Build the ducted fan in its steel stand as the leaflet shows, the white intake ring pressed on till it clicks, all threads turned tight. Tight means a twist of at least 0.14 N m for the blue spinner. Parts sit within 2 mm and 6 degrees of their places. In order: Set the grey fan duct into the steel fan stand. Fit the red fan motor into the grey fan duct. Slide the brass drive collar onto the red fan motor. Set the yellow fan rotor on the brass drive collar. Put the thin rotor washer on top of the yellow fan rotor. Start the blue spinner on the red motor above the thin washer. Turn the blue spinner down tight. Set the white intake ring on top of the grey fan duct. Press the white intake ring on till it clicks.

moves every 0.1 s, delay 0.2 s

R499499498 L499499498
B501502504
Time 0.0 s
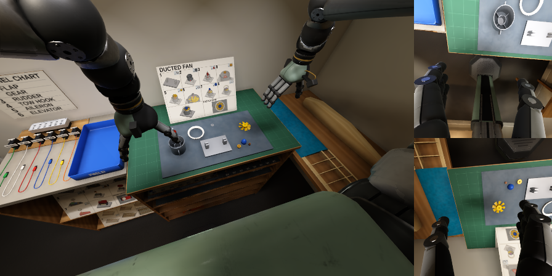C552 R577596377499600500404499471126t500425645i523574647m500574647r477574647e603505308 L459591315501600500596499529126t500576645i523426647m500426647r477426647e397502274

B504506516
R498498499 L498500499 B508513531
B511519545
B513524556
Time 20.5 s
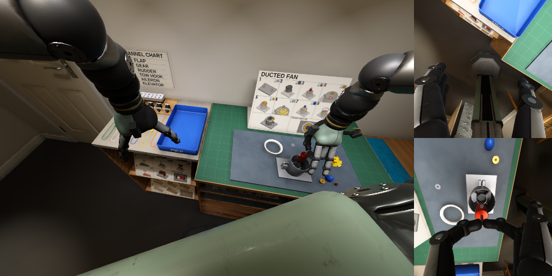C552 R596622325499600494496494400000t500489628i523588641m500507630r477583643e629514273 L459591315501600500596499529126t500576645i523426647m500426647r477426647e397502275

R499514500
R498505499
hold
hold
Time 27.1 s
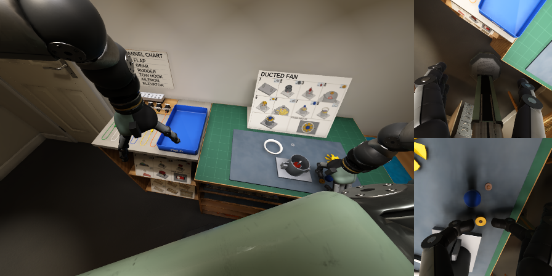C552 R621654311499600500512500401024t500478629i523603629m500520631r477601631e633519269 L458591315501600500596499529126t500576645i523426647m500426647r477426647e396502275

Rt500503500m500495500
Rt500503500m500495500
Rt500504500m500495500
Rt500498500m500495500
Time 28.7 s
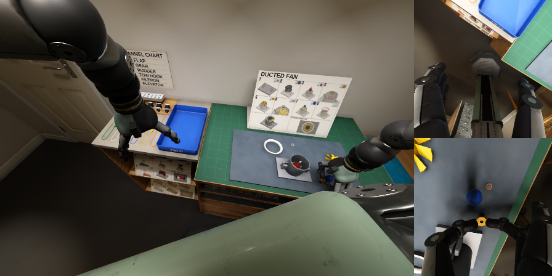C552 R620649311499600500512500401012t500482629i523590639m500512631r477591639e631515266 L458591315500600500596500529126t500576645i523426647m500426647r477426647e396502274

R463467520i500499501r500499500
R461475521i500498501
R464484519500500501500r500498501
R471494515i500503498r500495503
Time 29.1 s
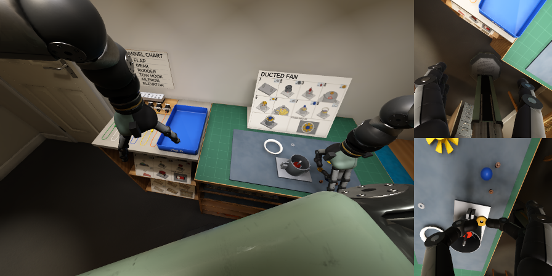C552 R608634319500600500512501401012t500482629i523585642m500512631r477588640e629512268 L458591315501600500596499529126t500576645i523426647m500426647r477426647e397502275

R478503511
R487508506
R496509501
R499506498
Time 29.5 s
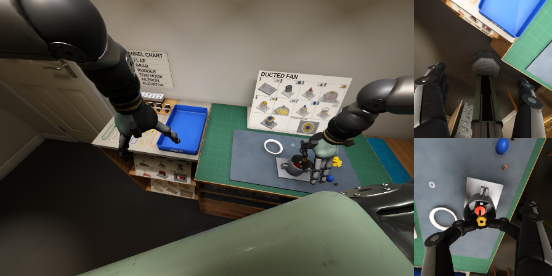C552 R596632325499600500512500401012t500482629i523585643m500512631r477584643e631518274 L459591315500600500596500529126t500576645i523426647m500426647r477426647e397502275

hold
hold
hold
hold
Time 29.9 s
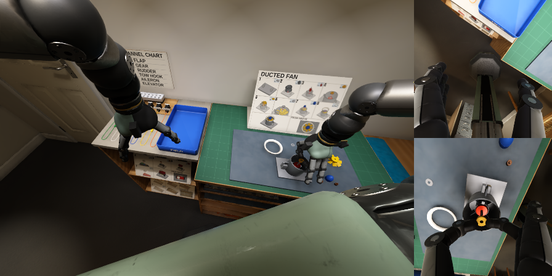C552 R596635325499600500512500401012t500482629i523587641m500512631r477583643e631519275 L458591315500600500596499529126t500576645i523426647m500426647r477426647e396502275

R500499500
R501500500
R501501499
R500502498
R499502498
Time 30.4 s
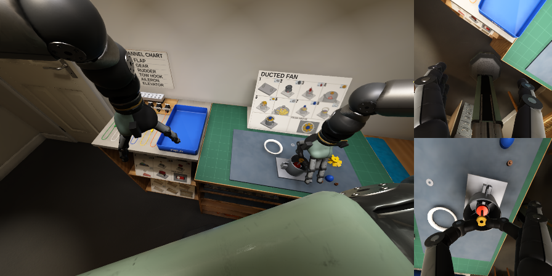C552 R596635325499600500512500401012t500482629i523587641m500512631r477583643e631519275 L458591315501600500596499529126t500576645i523426647m500426647r477426647e397502274

R499502499
R499502499
R499503499
R499504498
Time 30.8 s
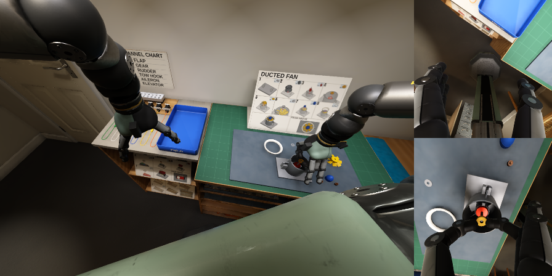C552 R596636325499600500512500401012t500482629i523587641m500512631r477583643e631520276 L458591315501600500596499529126t500576645i523426647m500426647r477426647e397502275

R500503498t500505498i500501499m500492496r500499500
R500501499t500502499i500501500m500497498
Rt500499500m500501500r500501500
Ri500501499r500501500
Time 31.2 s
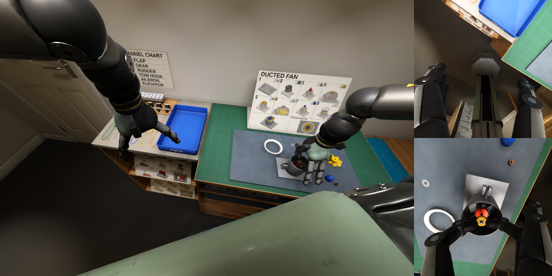C552 R596638325499600500512500401012t500482629i523586642m500512631r477583643e632521277 L458591315501600500596499529126t500576645i523426647m500426647r477426647e396502274

hold
Rt500497500i500506496m500505500r500505496
Rt500494500i500511493m500508500r500508494
Ri500512492m500508500r500511493
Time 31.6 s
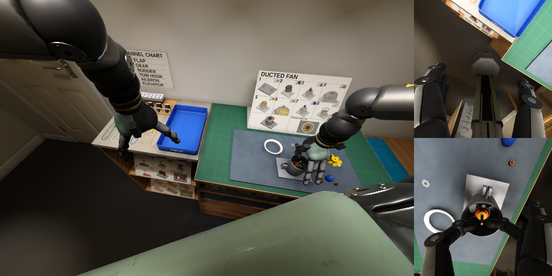C552 R596638325499600500512501401014t500481629i523587641m500513631r477583643e632521277 L458591315501600500596499529126t500576645i523426647m500426647r477426647e397502274

Rt500497500i500508493r500513491
Ri500505495r500511492
Rt500501500i500505496r500507494
Ri500504497r500504496
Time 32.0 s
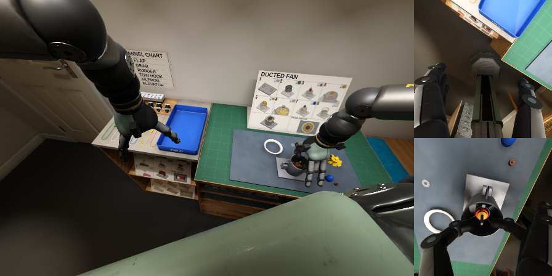C552 R596638325499600500512500401026t500477629i523598633m500521631r477597634e632521277 L458591315501600500596499529126t500576645i523426647m500426647r477426647e396502274

hold
Rr500503497
hold
Ri500501499r500504496
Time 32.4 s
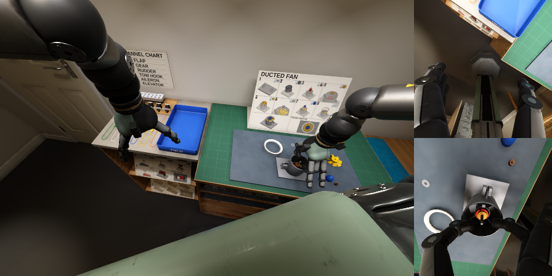C552 R596638325499600500512500401026t500478629i523602630m500521631r477599632e632521277 L458591315501600500596499529126t500576645i523426647m500426647r477426647e396502275

Ri500501499
Rt500499500r500504496
R503493499t500495500m500504500r500504496
R508486500t500493500m500506500r500504496
R526487505500499500500
R545494509500498500500i500502498
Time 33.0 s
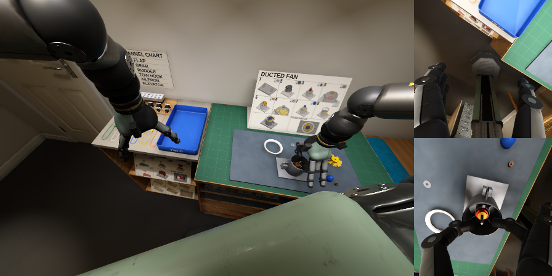C552 R598636326499600500512500401032t500475629i523601630m500524631r477599633e631519275 L458591315500600500596499529126t500576645i523426647m500426647r477426647e396502274

R557502511500497500500
R562507513500496499500r500504496
R562511513500496499500
R560514512501497500500
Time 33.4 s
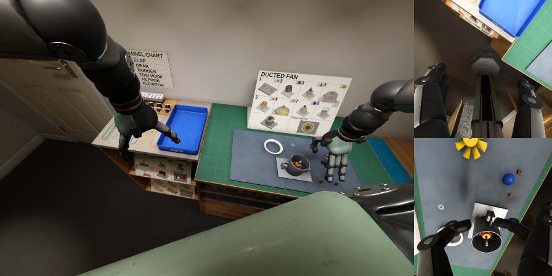C552 R621636331499600500516500401039t500471629i523601631m500527631r477598633e630516273 L459591315501600500596499529126t500576645i523426647m500426647r477426647e397502275

R554515510501498499500
R547516508500498499500r500504496
R532517505
R515516502
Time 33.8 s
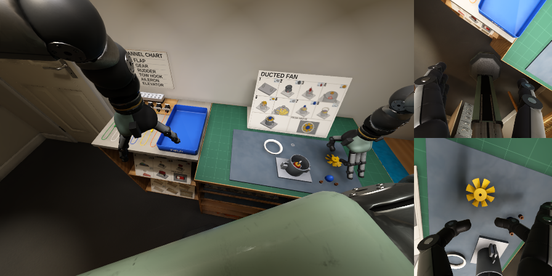C552 R645643337498600500520500402039t500470629i523601631m500527631r477598633e632523278 L458591315501600500596499529126t500576645i523426647m500426647r477426647e396502274

R504509500
R500502499r500504496
hold
hold
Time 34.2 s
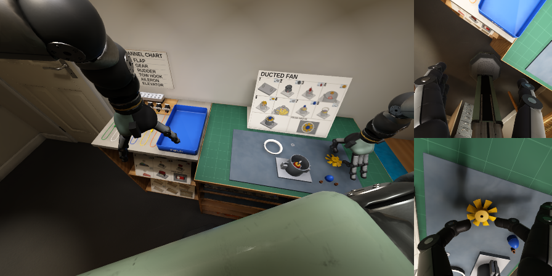C552 R649648337498600500520500402039t500470629i523601631m500527631r477598633e633527280 L458591315501600500596499529126t500576645i523426647m500426647r477426647e396502274

R498507500501496500500
R498515500501494500500r500504496
R498516499500496500500
R498512499
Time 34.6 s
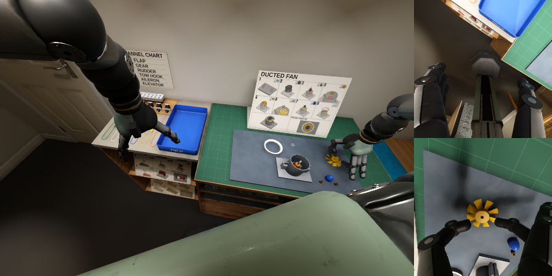C552 R649651338499600501525501403039t500470629i523601631m500527631r477598634e634530281 L458591315501600500596499529126t500576645i523426647m500426647r477426647e396502274

R499506498
Rr500504496
Rm500501500
Rt500502500i500502498m500498500r500505495
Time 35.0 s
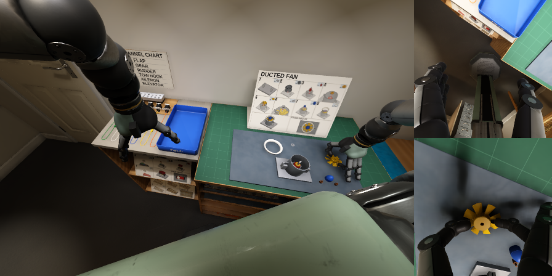C552 R649655338499600501526501403039t500470629i523601631m500527631r477597634e634532282 L458591315501600500596499529126t500576645i523426647m500426647r477426647e396502274

Rt500506500m500495500
Rt500509500m500491500
Rt500511500m500489500
Rt500510500m500493500
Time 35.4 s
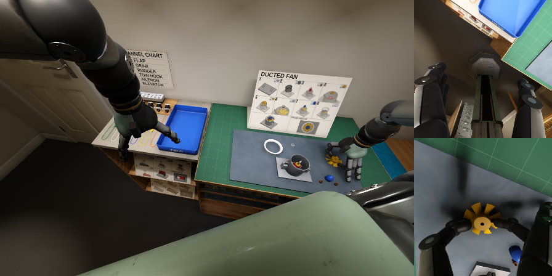C552 R648655338498600501526501403031t500474629i523601631m500523631r477598634e634532282 L458591315501600500596499529126t500576645i523426647m500426647r477426647e396502274

Rt500508500m500500499
Rt500497499i500502498m500496498
Rt500497498i500500499m500491496r500503498
Rt500498497i500496503m500487494r500499501
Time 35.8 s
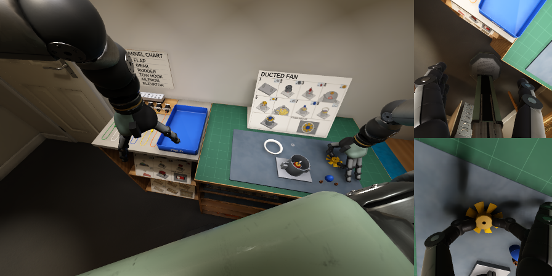C552 R649655338498600501526501403025t500480630i523600631m500523632r477598633e634532282 L458591315501600500596499529126t500576645i523426647m500426647r477426647e396502275

Rt500501498i500494505m500490495r500496503
R499499499t500505498i500494504m500491496r500493505
Ri500496503m500492497r500493505
Ri500497502r500493504
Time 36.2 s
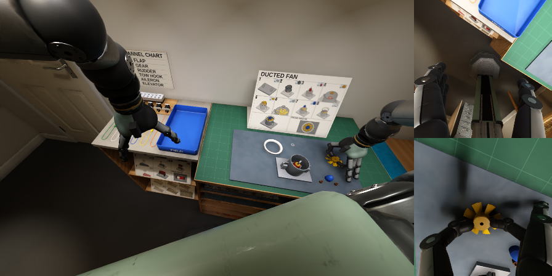C552 R648655338498600501526501403025t500476628i523593637m500519630r477595636e634532282 L458591315500600500596499529126t500576645i523426647m500426647r477426647e396502274

Ri500494504r500493504
Ri500496502r500493504
R499498499i500496502m500491496r500493504
R498489500i500496503r500493504
R495479499i500493504r500493504
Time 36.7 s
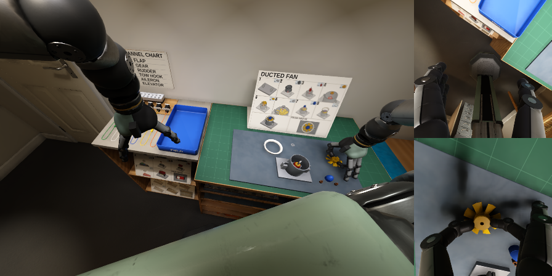C552 R649655338499600500526501403025t500476628i523590639m500519631r477589640e634532282 L458591315501600500596499529126t500576645i523426647m500426647r477426647e396502275

R479468495i500495503r500494503
R462463490i500499500r500495502
R450465487i500499500
R444471486
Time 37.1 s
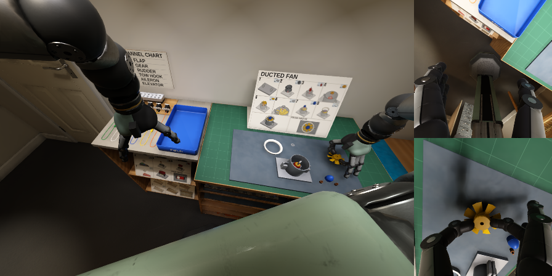C552 R642645336499600501526501403025t500476628i523583643m500519631r477581644e631521277 L458591315500600500596500529126t500576645i523426647m500426647r477426647e396502274

R441477486i500496502
R440482487
R445486487i500496502
R450490488
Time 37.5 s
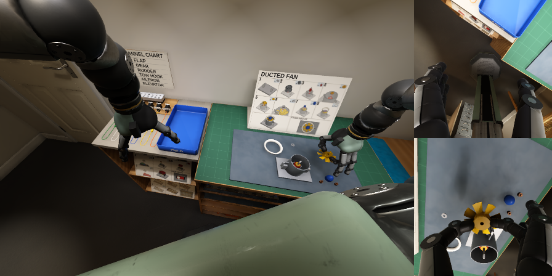C552 R618633331499600501526501403025t500476628i523582643m500519631r477578645e629513272 L458591315501600500596499529126t500576645i523426647m500426647r477426647e397502275

R459496490
R468503492
R483508495
R494510498
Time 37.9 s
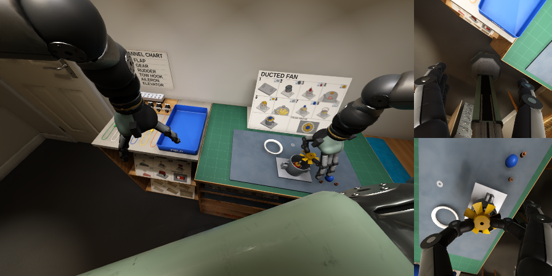C552 R598630326500600501526501403025t500476628i523579645m500519631r477578645e629514274 L459591315501600500596499529126t500576645i523426647m500426647r477426647e397502275

R500507499
hold
hold
R499498498
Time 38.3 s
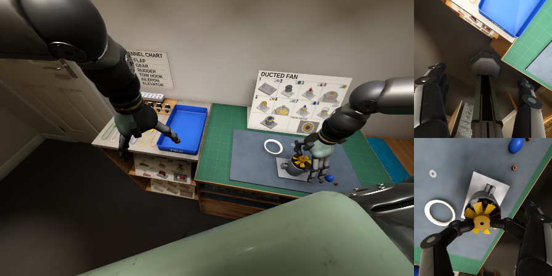C552 R596634325499600500526500403025t500476628i523579645m500519631r477578645e630517276 L458591315500600500596500529126t500576645i523426647m500426647r477426647e396502274

hold
R499499499502500500500
R500500499503500500500
R500501498
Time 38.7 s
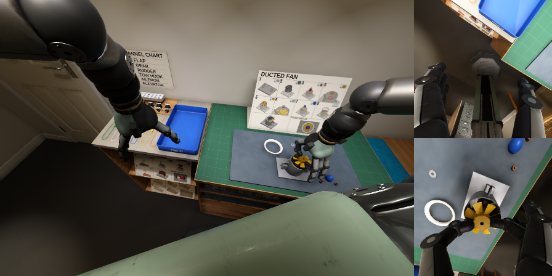C552 R596634325499600501526501403025t500476628i523579645m500519631r477578645e630516275 L458591315501600500596499529126t500576645i523426647m500426647r477426647e397502275

R500502497
R499502499
R499502499
R499503499
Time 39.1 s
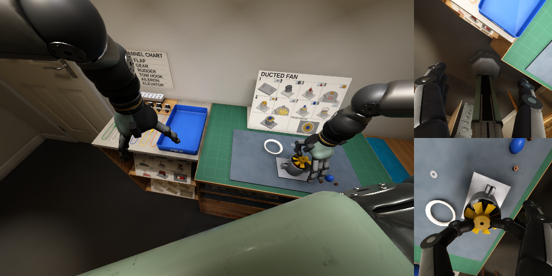C552 R596635325499600503526503404025t500476628i523579645m500519631r477578645e630517275 L458591315501600500596499529126t500576645i523426647m500426647r477426647e396502275

R499504498
R500504499
R500504499
R499503499
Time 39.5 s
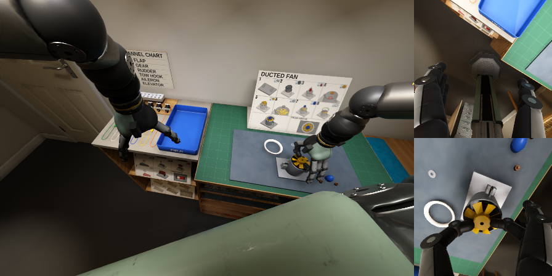C552 R596636325499600503526503404025t500476628i523579645m500519631r477578645e630518276 L458591315501600500596499529126t500576645i523426647m500426647r477426647e397502274

R499502499t500504499i500499500m500493497
Rt500501500m500498499
Rt500499500i500501500m500501500
Ri500501500
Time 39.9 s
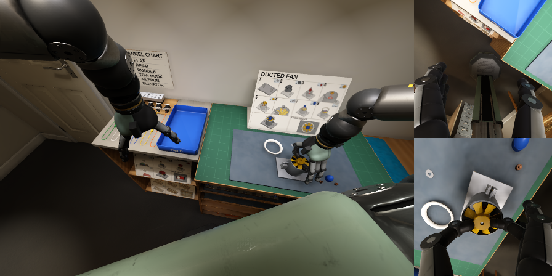C552 R596638325499600503526503404025t500476628i523578645m500519631r477578645e631519276 L458591315501600500596499529126t500576645i523426647m500426647r477426647e396502274

Rt500499500m500501500
Rt500498500m500501500
Rt500497500m500503500
hold
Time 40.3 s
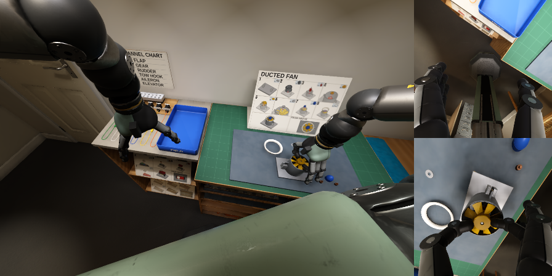C552 R596638325499600503526503404027t500475629i523579645m500520631r477578645e631519276 L458591315501600500596499529126t500576645i523426647m500426647r477426647e396502275

Rt500499500i500508496m500503500r500508496
Rt500501500i500513492r500514493
Ri500517489r500514492
Ri500515489r500513491
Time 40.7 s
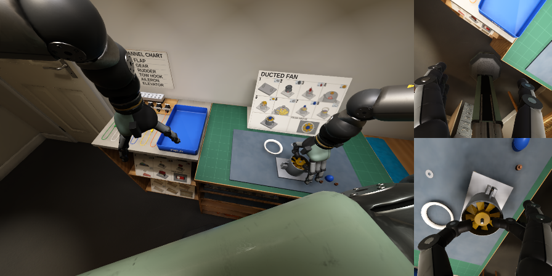C552 R596638325499600503526503404032t500473628i523583643m500523631r477581643e631519276 L458591315501600500596499529126t500576645i523426647m500426647r477426647e397502274

Ri500511491r500512491
Ri500507494
Rr500506495
R500498499t500502500i500503498m500498499r500503497
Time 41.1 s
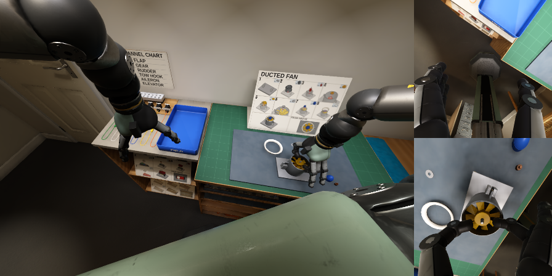C552 R596638325499600503526503404032t500474628i523599632m500524631r477598633e631519276 L458591315501600500596499529126t500576645i523426647m500426647r477426647e397502275

R500492501500499499500t500501500i500501499m500497499r500501499
R502485505500497499500t500503500i500498502m500494498r500498502
R508486519500491500500t500499501i500500501m500499500r500501500
R514492534499485499500t500502500i500500501m500497499r500500501
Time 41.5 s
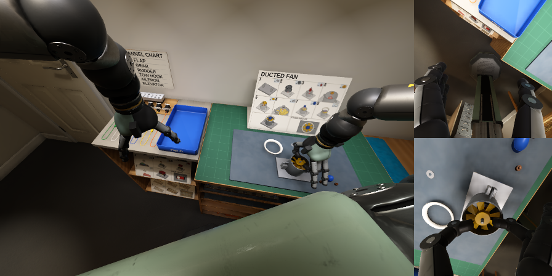C552 R596636326500600503527503404029t500475628i523602629m500522630r477602629e630517276 L458591315500600500596499529126t500576645i523426647m500426647r477426647e396502275

R516501542498480499500i500501499m500502501r500502499
R517508544498478499500t500501500
R516513539499478499500
R514515533499480499500e498526526
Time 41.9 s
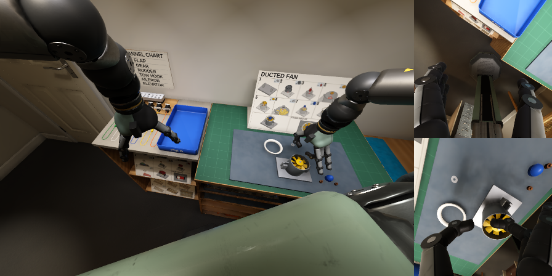C552 R602634342500600501550501413026t500477629i523602630m500520630r477602630e630524286 L459591315500600500596499529126t500576645i523426647m500426647r477426647e397502275

R511518528500482500500e495523526
R510524524500486500500e489513528
R507525517500490499500e488507525
R503522507e492507517
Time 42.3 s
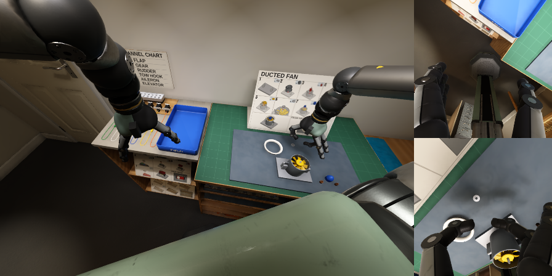C552 R608642356500600499572500431027t500477629i523602629m500521631r477603629e627533297 L458591315500600500596499529126t500576645i523426647m500426647r477426647e396502274

R500514500
R499505498501500500500
hold
hold
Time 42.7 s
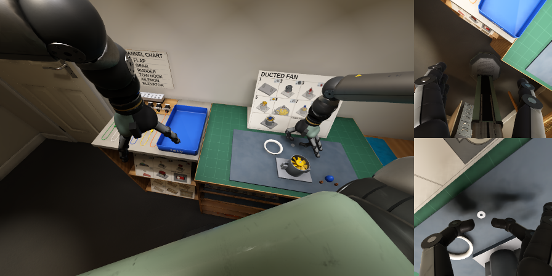C552 R610651360501600499577499436027t500477629i523603629m500521631r477603629e625535301 L458591315500600500596499529126t500576645i523426647m500426647r477426647e396502274

hold
R500505499
R500512498
R500513498
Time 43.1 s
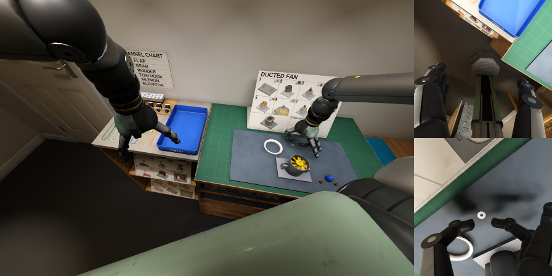C552 R609651360500600499577499436027t500477629i523603629m500521631r477603629e625536302 L458591315501600500596499529126t500576645i523426647m500426647r477426647e396502274

R500510498
hold
R499500499
Rt500503500m500496500
